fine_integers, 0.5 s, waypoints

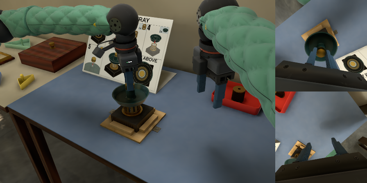R 751 -358 197, 0 0 -100, -54 -84 0, 68. L 729 -97 155, 0 0 -100, 63 77 0, 29. Base. Camera 240 -564 570, 62 55 -55, 63 -78 -7
75083,-35842,19720,30122,-8848,28,6771,72912,-9744,15472,10563,29583,-10,2875,0,0,0

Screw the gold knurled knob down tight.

75066,-35804,19753,30137,-8864,-8,6771,72995,-9742,15487,10314,29689,8,3926,6,5,-1
